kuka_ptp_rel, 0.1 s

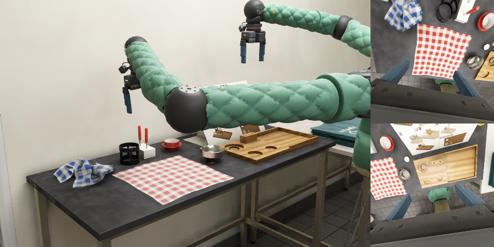R joints 110 28 -87 102 -71 98 -104, 701 8 417, 0 0 -100, 0 -100 0, 110. L joints 87 71 -73 95 95 -102 23, 749 560 283, -1 -9 -100, -4 -100 9, 110. Torso joints 680. Base. Camera -408 1362 583, 73 -63 -25, -66 -75 -1

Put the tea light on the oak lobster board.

R: PTP_REL {A1 -0.29, A2 0.08, A3 -0.18, A4 0.29, A5 -0.30, A6 -0.31, A7 0.10}
L: PTP_REL {A1 0.24, A2 -0.15, A3 -0.68, A4 -0.12, A5 -0.51, A6 0.12, A7 0.11}
SET_torso({t1 5.4})
